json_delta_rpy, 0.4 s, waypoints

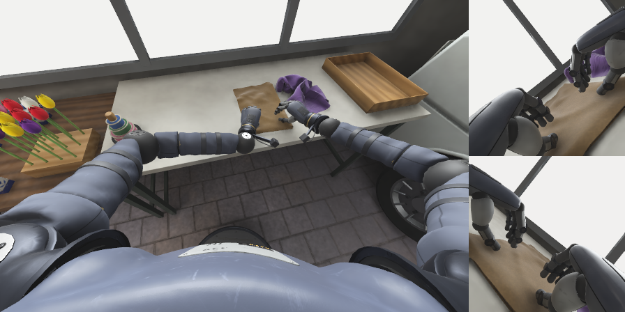R 666 -171 25, 48 43 -77, 57 52 64, 18, tips 15 31 124, 21 64 126, 4 64 125, -12 65 122, -27 67 110. L 638 -61 25, 63 -11 -77, -76 13 -64, 18, tips 15 -31 124, 21 -64 125, 4 -64 125, -13 -65 122, -28 -67 110. Base. Head 3 58. Camera 118 4 535, 53 3 -85, 6 -100 0

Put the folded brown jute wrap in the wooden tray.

{"right": {"position": {"x": -67.7, "y": -14.0, "z": -2.2}, "rotation": {"roll": 0.0, "pitch": 0.2, "yaw": 0.1}, "grip": 0.27, "thumb": {"thumb_x": 0.2, "thumb_y": -6.7, "thumb_z": 1.0}, "index": {"index_x": 0.0, "index_y": 0.2, "index_z": -0.6}, "middle": {"middle_x": 0.0, "middle_y": 0.2, "middle_z": 0.2}, "ring": {"ring_x": 0.0, "ring_y": -0.1, "ring_z": 0.0}, "little": {"little_x": 0.0, "little_y": -0.1, "little_z": 0.0}}, "left": {"position": {"x": -69.7, "y": -15.0, "z": -2.2}, "rotation": {"roll": 0.2, "pitch": 0.3, "yaw": -0.1}, "grip": 0.26, "thumb": {"thumb_x": 1.0, "thumb_y": 7.0, "thumb_z": 1.0}, "index": {"index_x": 0.0, "index_y": -0.1, "index_z": 0.0}, "middle": {"middle_x": 0.0, "middle_y": -0.1, "middle_z": 0.1}, "little": {"little_x": 0.1, "little_y": 0.1, "little_z": 0.0}}}
